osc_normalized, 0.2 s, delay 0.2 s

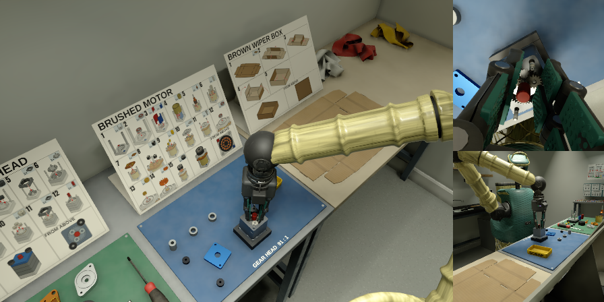R 547 -134 101, 1 1 -100, -46 -89 -1, 22. Camera 113 147 890, 61 -28 -74, -40 -92 1

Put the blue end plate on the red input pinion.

[-0.047, 0.152, 0.080, 0.002, 0.001, -0.160, -0.15]
